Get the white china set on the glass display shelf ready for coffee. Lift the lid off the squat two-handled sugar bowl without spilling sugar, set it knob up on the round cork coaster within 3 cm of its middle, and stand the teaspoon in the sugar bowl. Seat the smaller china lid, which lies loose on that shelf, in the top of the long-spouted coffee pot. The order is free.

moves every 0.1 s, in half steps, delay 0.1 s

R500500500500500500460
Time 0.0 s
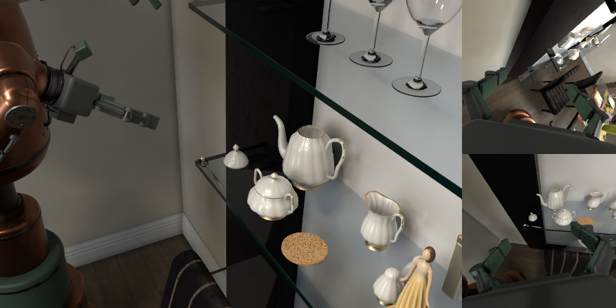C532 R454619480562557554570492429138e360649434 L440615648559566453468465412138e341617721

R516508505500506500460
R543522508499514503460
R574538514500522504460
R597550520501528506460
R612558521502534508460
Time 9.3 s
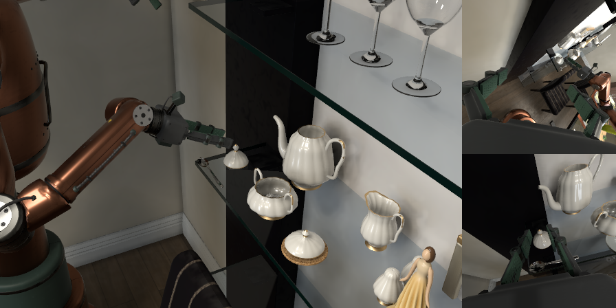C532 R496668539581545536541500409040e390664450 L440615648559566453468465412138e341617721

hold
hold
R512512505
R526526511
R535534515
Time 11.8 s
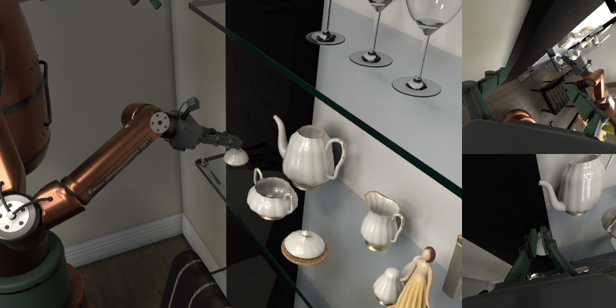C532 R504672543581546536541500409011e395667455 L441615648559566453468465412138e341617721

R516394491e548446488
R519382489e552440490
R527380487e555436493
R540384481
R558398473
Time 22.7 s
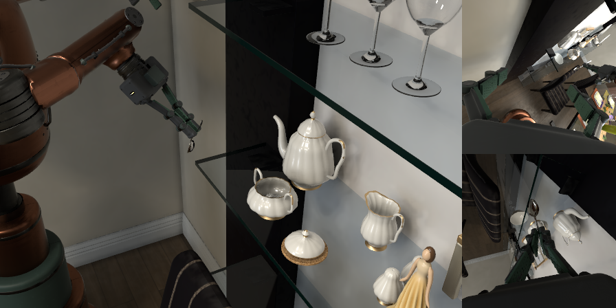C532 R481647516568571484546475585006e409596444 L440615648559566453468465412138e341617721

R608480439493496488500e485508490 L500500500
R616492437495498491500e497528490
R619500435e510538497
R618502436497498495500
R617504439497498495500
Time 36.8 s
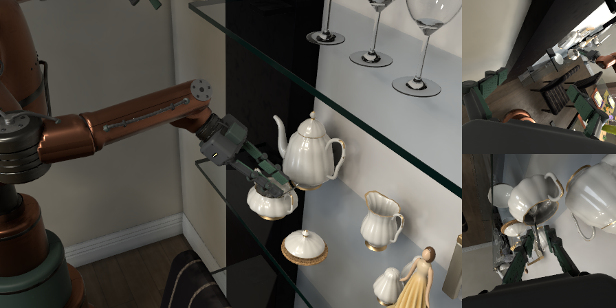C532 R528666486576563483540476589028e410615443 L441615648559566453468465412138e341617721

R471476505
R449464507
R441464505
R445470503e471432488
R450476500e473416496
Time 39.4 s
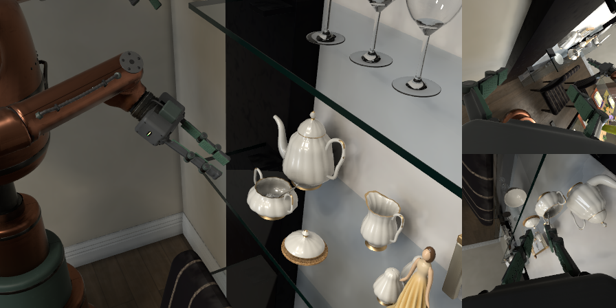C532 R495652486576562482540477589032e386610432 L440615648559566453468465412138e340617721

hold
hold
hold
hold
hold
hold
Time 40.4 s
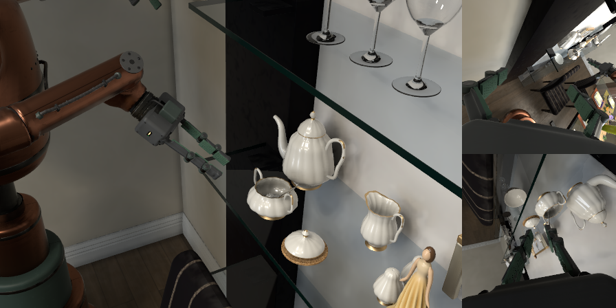C532 R495652486576562482540477589032e386610432 L440615648559566453468465412138e340617721

done
